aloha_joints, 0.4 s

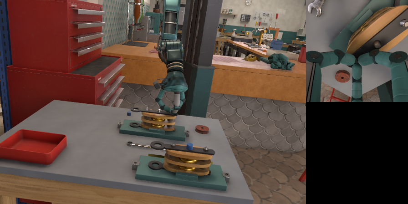R joints -74 22 83 8 -66 168, 202 476 939, 0 0 -100, -8 -100 0, 8, tips 0 -13 136, 10 6 135, -11 6 136. Torso joints 801. Base. Camera 544 1287 1277, -29 -90 -33, -96 28 10
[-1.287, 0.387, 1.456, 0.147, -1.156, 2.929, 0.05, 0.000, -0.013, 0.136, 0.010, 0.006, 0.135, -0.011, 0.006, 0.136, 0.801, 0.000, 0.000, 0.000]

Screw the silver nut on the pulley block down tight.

[-1.253, 0.413, 1.418, 0.323, -1.217, 2.639, 0.07, 0.000, -0.015, 0.136, 0.011, 0.006, 0.135, -0.012, 0.007, 0.136, 0.801, 0.000, 0.000, 0.000]
